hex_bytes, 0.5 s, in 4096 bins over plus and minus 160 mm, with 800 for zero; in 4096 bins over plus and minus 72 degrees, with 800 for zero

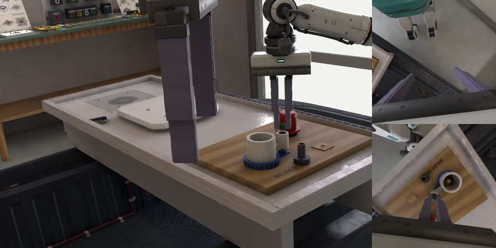R 193 374 1058, 0 100 0, -98 0 21, 14. L -3 167 488, 0 100 0, -18 0 -98, 128. Base. Camera 1250, -3 32 95, 100 9 0

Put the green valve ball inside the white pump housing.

800809880800800800FFF800800800800800800000800800800
